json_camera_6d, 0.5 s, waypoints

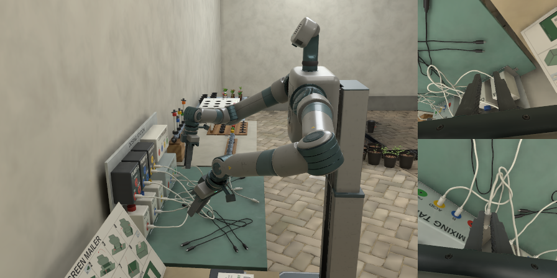R -107 131 1955, -11 96 25, 38 28 -88, 13. L -52 261 1435, -41 67 62, -66 25 -71, 25. Base. Camera 887, -3 -95 -31
{"right": {"position": [-0.107, 0.131, 1.955], "rotation": [0.918, 0.005, 0.397, 0.380, 0.279, -0.882], "gripper": 0.013}, "left": {"position": [-0.052, 0.261, 1.435], "rotation": [0.629, 0.700, -0.338, -0.661, 0.252, -0.707], "gripper": 0.025}, "base": [0.000, 0.000, 0.000]}

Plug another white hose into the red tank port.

{"right": {"position": [-0.150, 0.192, 1.972], "rotation": [0.984, 0.166, -0.069, -0.119, 0.318, -0.941], "gripper": 0.000}, "left": {"position": [-0.052, 0.260, 1.435], "rotation": [0.629, 0.700, -0.339, -0.661, 0.252, -0.707], "gripper": 0.025}, "base": [0.000, 0.000, 0.000]}
